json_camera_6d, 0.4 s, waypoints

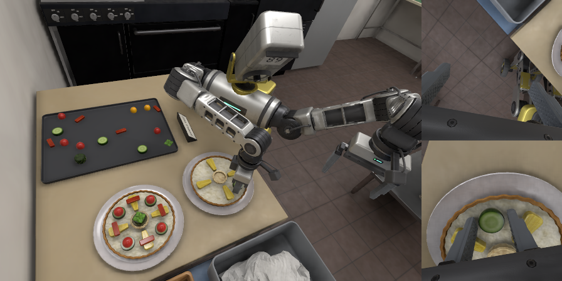R 91 141 758, -14 66 74, -35 66 -66, 43. L 345 98 572, -14 66 74, -83 -48 27, 110. Base. Camera 675, 14 -66 -74
{"right": {"position": [0.091, 0.141, 0.758], "rotation": [0.925, 0.352, -0.141, -0.353, 0.664, -0.659], "gripper": 0.043}, "left": {"position": [0.345, 0.098, 0.572], "rotation": [-0.537, 0.578, -0.615, -0.832, -0.483, 0.273], "gripper": 0.110}, "base": [0.000, 0.000, 0.000]}

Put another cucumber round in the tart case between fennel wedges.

{"right": {"position": [0.080, 0.115, 0.737], "rotation": [0.924, 0.357, -0.134, -0.352, 0.666, -0.657], "gripper": 0.043}, "left": {"position": [0.345, 0.098, 0.572], "rotation": [-0.537, 0.578, -0.615, -0.832, -0.483, 0.273], "gripper": 0.110}, "base": [-0.001, 0.000, 0.000]}
